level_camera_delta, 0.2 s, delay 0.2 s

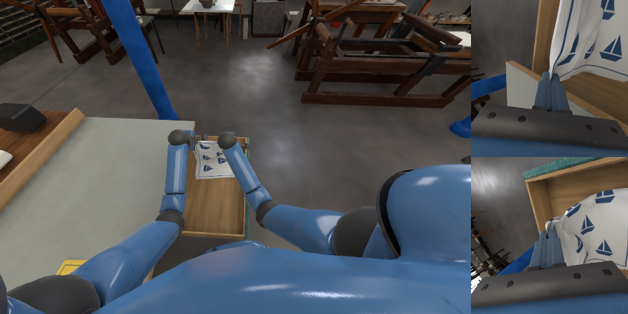R -27 654 545, 3 80 60, -4 60 -80, 2. L -222 653 556, 3 80 60, -4 61 -79, 3. Base. Head -11 55. Camera 1542, 0 82 57, 100 0 0

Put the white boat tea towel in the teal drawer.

R502515518497499500499 L501517517497499500497 B500500500
